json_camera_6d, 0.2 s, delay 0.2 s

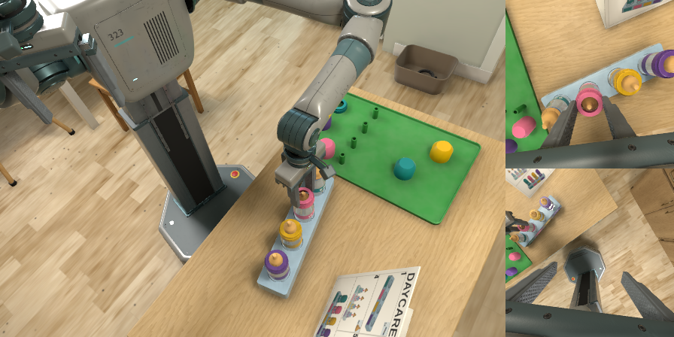R -311 -113 682, 15 55 82, -98 22 3, 128. L 128 66 962, 14 56 82, -67 67 -34, 50. Base. Camera 998, -14 -55 -82
{"right": {"position": [-0.311, -0.113, 0.682], "rotation": [0.165, 0.804, -0.571, -0.975, 0.220, 0.028], "gripper": 0.128}, "left": {"position": [0.128, 0.066, 0.962], "rotation": [0.733, 0.498, -0.464, -0.666, 0.666, -0.336], "gripper": 0.050}, "base": [0.000, 0.000, 0.000]}

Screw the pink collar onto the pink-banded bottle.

{"right": {"position": [-0.311, -0.112, 0.682], "rotation": [0.164, 0.804, -0.571, -0.975, 0.219, 0.027], "gripper": 0.128}, "left": {"position": [0.130, 0.070, 0.967], "rotation": [0.732, 0.499, -0.464, -0.666, 0.666, -0.336], "gripper": 0.040}, "base": [0.000, 0.000, 0.000]}
